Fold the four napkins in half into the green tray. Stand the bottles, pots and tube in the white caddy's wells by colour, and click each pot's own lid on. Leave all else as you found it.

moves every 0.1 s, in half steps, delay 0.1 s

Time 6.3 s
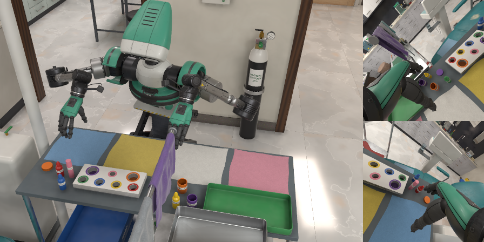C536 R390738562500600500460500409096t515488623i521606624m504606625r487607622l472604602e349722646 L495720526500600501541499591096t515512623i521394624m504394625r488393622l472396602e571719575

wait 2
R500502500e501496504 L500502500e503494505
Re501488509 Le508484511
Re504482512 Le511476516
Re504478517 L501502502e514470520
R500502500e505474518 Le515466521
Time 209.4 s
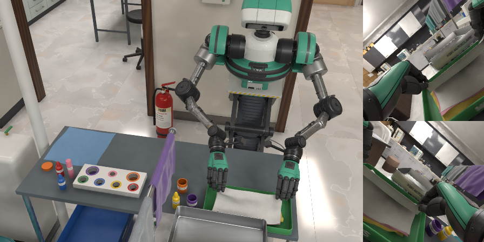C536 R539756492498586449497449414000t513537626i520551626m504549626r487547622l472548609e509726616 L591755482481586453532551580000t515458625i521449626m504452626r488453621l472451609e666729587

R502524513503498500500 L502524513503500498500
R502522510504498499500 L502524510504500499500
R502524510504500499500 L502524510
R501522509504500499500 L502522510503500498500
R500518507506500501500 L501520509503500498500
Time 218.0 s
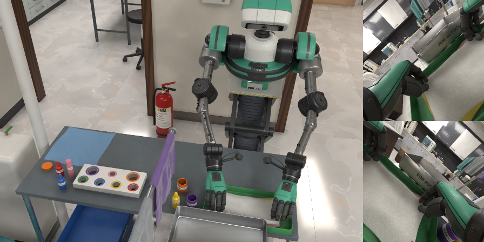C536 R537772482502594466504466406004t515537624i521556626m504557626r487557622l472559609e528716603 L587770471484594470541534585004t515462624i521444625m504443625r488443622l472441609e644718580

hold
hold
hold
R501498502490500500500t500498500i500502500m500502500r500502500l500502500 L500498503491500504500t500502500i500498500m500498500r500498500l500498500
R502498503481500501500 L495500506483500507500
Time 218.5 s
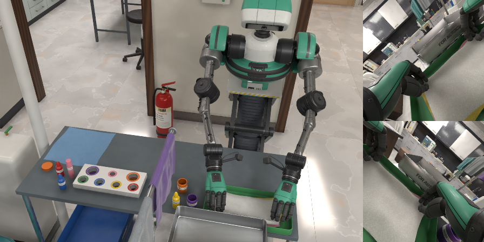C536 R537771481502594466504466406004t515537624i521556626m504557626r487557622l472559609e530715602 L587770471484594470541534585004t515462624i521444625m504443625r488443622l472441609e642717579

R503502508477500499500 L494504512480500509500
R506502508476500497500 L494502512478500510500
R504504509479500498500 L497504510480500509500
R502506506483500500500 L496506505486500508500
R500504500 L497504500493500505500
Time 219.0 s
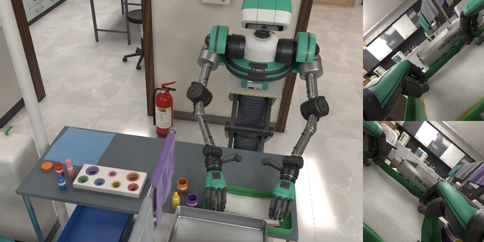C536 R538771482502586449503449414008t515535624i521558626m504558626r487559622l472561609e522725609 L585770472478586454538551577008t515464625i521442625m504442625r488441622l472439609e649727584

R499502496 L498500497
R498498494 L498498494
R498500494 L500498493
R498500494 L500498493
R500498493 L500500493
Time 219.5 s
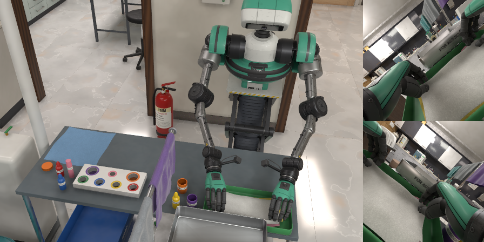C536 R538772481502584446503446416008t515535624i521558626m504558626r487559622l472561609e524725609 L585771471476584452537554576008t515464625i521442625m504442625r488441622l472439609e648727584

R500498493 L498498494
R500496493 L498496494
R498498494 L498498494
R498498494 L498498494
R498498497
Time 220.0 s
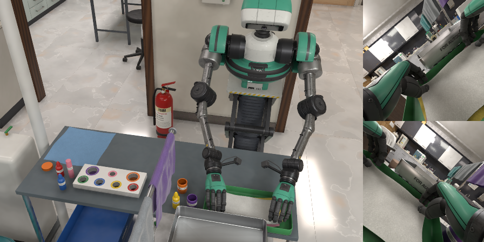C536 R537772479502584446503446416008t515535624i521558626m504558626r487559622l472561609e527723606 L584771469476584452537554576008t515464625i521442625m504442625r488441622l472439609e645724582

hold
hold
hold
R499500498497500500500 L500502500498500501500
R500500497496500501500 L499506498496500501500
R500500497496500501500 L499506498494500502500
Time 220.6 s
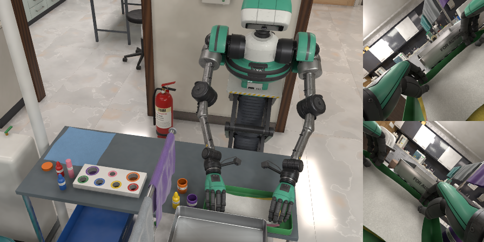C536 R537772478502583445503445417008t515535624i521558626m504558626r487559622l472561609e528722606 L584771469476584451536555575008t515464625i521442625m504442625r488441622l472439609e644723582

R498500497496500501500 L498500497
R498500497494500499500 L500498493497500502500
R500498497494500499500 L500496493495500503500
R499500498496500501500 L499500496495500503500
R499498496496500501500 L499500496496500501500
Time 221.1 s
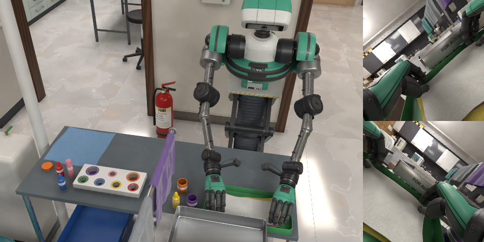C536 R537772477502581441503441419008t515535624i521558626m504558626r487559622l472561609e530722605 L584771467474581447535559573008t515464625i521442625m504442625r488441622l472439609e641723582

R499498496494500499500 L498498494496500501500
R499498496 L499500496497500502500
R500502497497500500500 L498502497
R500498497 L499500496498500501500
R499498498
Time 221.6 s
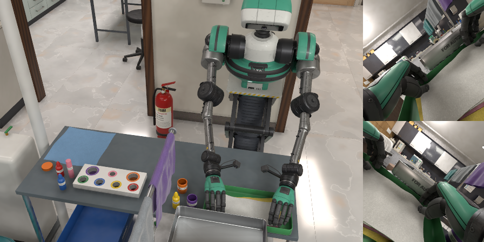C536 R537772476503579439503439421008t515535624i521558626m504558626r487559622l472561609e535720603 L584772466473579445534561571008t515464625i521442625m504442625r488441622l472439609e637720582

hold
L500498500
hold
hold
hold
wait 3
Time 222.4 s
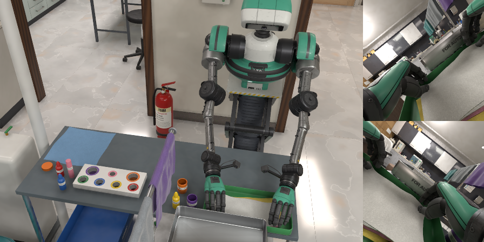C536 R537771476503579438503438421008t515535624i521558626m504558626r487559622l472561609e537718602 L584771466473579445534562571008t515464625i521442625m504442625r488441622l472439609e634719582

hold
R500486500 L497490502
R500472503 L498474504t500501500
R499462508 L503460505
R504458512t500497500i500502500m500502500r500502500l500502500 L505454511t500502500i500497500m500498500r500498500l500498500
R506456523 L507454524t500502500
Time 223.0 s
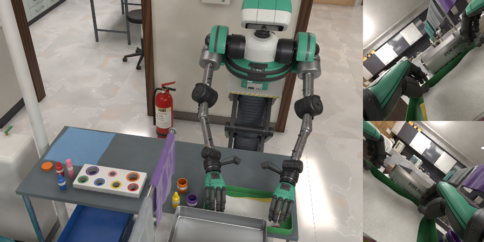C536 R537767476503579439503439421008t515535624i521558626m504558626r487559622l472561609e528724606 L583767466473579445534561571008t515465625i521442625m504442625r488441622l472439609e642724583

R508456536i500502500m500502500e444532539 L510454535t500502500m500497500r500498500l500498500
R509460548t500497500i500504500m500503500r500503500l500503500 L510460546t500503500i500497500m500497500r500497500l500497500
R513466554t500498500i500503500 L511466554
R514474558500502500500t500496500i500505500m500505500r500505500l500505500 L511474561500498500500t500505500i500496500m500496500r500495500l500496500
R513478564t500498500i500502500m500502500r500502500l500502500 L511478565500496500500t500503500i500498500m500498500r500498500l500498500
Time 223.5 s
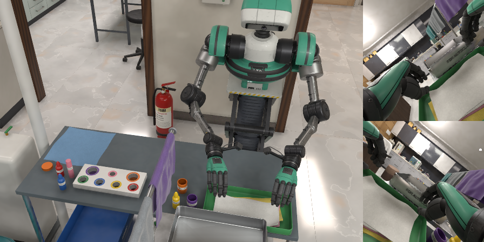C536 R539755488502579438503438421017t515531624i521563626m504563626r487563622l472566609e516732617 L586755477473579445534561571017t515469625i521437625m504437625r488437622l472434610e655735589

R513482571500504500500t500494500i500505500m500505500r500505500l500505500 L513484571500496500500t500505500i500495500m500495500r500495500l500495500
R512484577500506500500t500498500i500502500m500502500r500502500l501502500 L515486577500494500500t500502500i500498500m500498500r500498500l500498500
R513488581502508499500t500494500i500506500m500506500r500506500l501506500 L516488582500494500500t501506500i500494500m500494500r500494500l500494500
R513490581502506499500t500498500i500502500m500502500r500502500l500502500e477526558 L516492582500494500500t501502500i500498500m500498500r500498500l500498500e534532552
R515496580t500494500i500505500m500506500r500506500l500505500e477520558 L515496580t500506500i500494500m500494500r500495500l500494500
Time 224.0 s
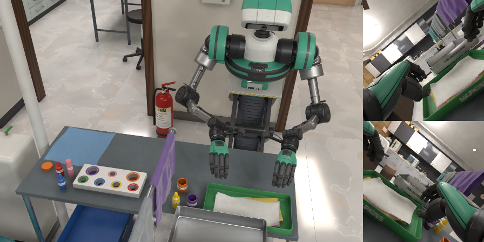C536 R541751505499579438499438421027t515526624i521568626m504568626r487569622l473571609e509742632 L590751495476579443531562572028t515474625i521432625m504432625r487431622l472429610e664747603

R513500578500500500500t500498500i500501500m500502500r500502500l500501500e477518558 L515500580t500502500i500498500m500498500r500498500l501498500
R513504578t501494500i500505500m500505500r500505500l500505500e481516557 L513504578t500506500i500495500m500495500r500495500l501495500
R515506577t501498500i500502500m500501500r500501500l500502500e484514558 L515506577t500502500i500498500m500498500r500498500l500498500
R514506573t500495500i500505500m500505500r500505500l500505500e486510556 L513506574t500505500i500495500m500495500r500495500l500495500
R512510570t500498500i500502500m500502500r500502500l500502500e487508555 L513510571t500502500i500498500m500498500r500498500l500498500
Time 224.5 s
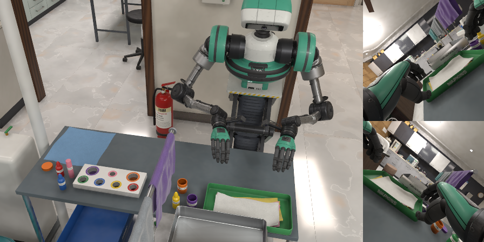C536 R545751528498579438498438421040t515519624i521574626m504574626r487575622l473577609e503747647 L596751518477579442530562573041t515481625i521425625m504425625r487425622l473423610e673753617

R513512567t500496500i500504500m500504500r500504500l500504500e489508554 L511512568t500504500i500496500m500496500r500496500l500496500
R511514565t500498500i500502500m500501500r500501500l500502500e491506553 L511514565t500502500i500498500m500498500r500498500l500498499
R511514561t500496500i500503500m500503500r500503500l500503500e493504549 L511514561t500503500i500497500m500497500r500497500l500497499
R511514554t500498500e495502545 L510514556
R510514549t500497500i500503500m500503500r500503500l500503500e497500541 L508514550t500503500i500498500m500498500r500498500l500498500
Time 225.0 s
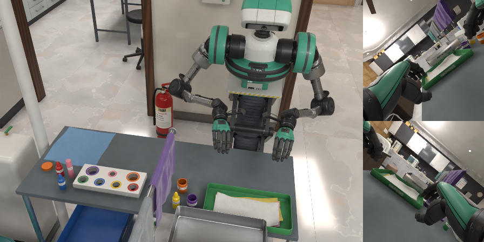C536 R547753544498579438498438421048t515515624i521579626m504578626r487579622l472581610e500749662 L599754533477579443530562573049t515485625i521421625m504421626r487421622l473418609e680755631

R509514545e498500538 L509514545i500498500m500498500r500498500
R508512539t500498500e498498536 L508512539l500499500
R506512533e499498530 L506512533
R504506519e500498517 L504506519
Re499500506
